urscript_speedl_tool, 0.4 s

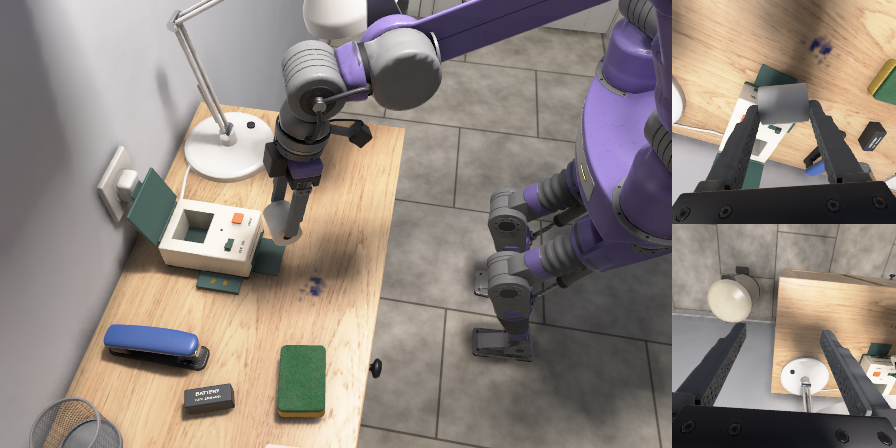R 107 514 793, 0 100 0, -18 0 -98, 80. L -73 672 497, -20 98 -6, 37 2 -93, 51. Camera 805, 0 82 58, 100 0 0

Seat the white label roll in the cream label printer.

speedl(in_tool([0.000, 0.000, 0.000, 0.00, 0.00, 0.00]), a=5) # right
rq_move(0) # right
speedl(in_tool([-0.135, -0.080, 0.027, 0.14, -0.08, 0.65]), a=5) # left
rq_move(120) # left
